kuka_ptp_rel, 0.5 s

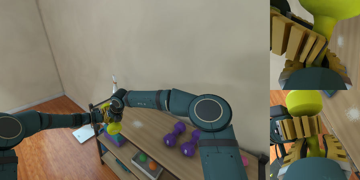R joints -1 50 41 85 122 -49 40, 635 90 216, 35 29 -89, 38 -91 -15, 42. L joints 18 46 13 89 73 56 -54, 680 95 215, 38 -92 -11, 10 16 -98, 14. Torso joints 110. Camera 102 -5 676, 88 -5 -47, -6 -100 0

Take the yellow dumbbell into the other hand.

R: PTP_REL {A1 2.95, A2 -7.38, A3 4.04, A4 3.52, A5 4.55, A6 -3.58, A7 -2.01}
R: GRIP(70.2)
L: GRIP(0.2)
